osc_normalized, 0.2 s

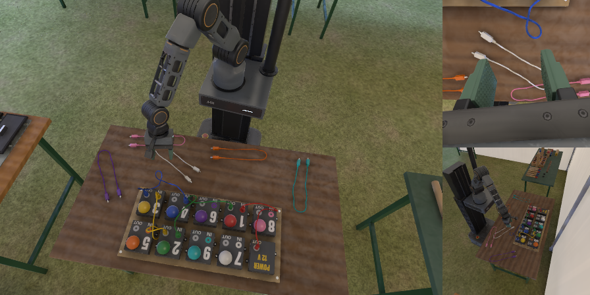R 513 -138 198, 26 7 -96, 30 -95 1, 56. Base. Camera 952 184 1058, -52 -12 -84, -27 96 3

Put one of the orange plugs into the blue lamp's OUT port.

[-0.170, 0.189, 0.016, -0.106, 0.212, 0.210, -0.19, 0.000, 0.000, 0.000]
